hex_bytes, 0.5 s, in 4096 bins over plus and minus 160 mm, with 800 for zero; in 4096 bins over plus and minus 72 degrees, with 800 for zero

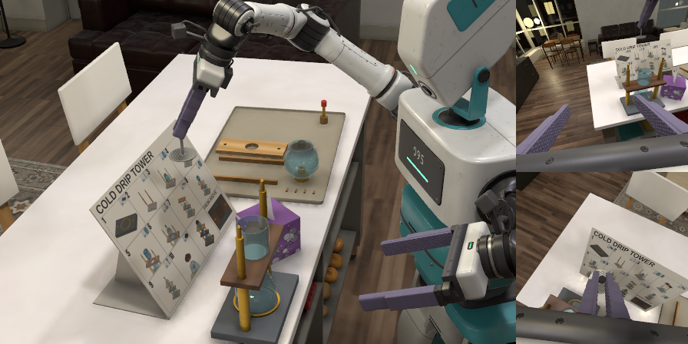R -183 647 1254, -47 88 -2, -6 -1 100, 12. L 160 706 855, -84 42 34, 37 0 93, 128. Base. Camera 1055, -2 52 86, 100 4 0

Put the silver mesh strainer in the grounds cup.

3244B58278827FB704FFF800800800800800800000800800800
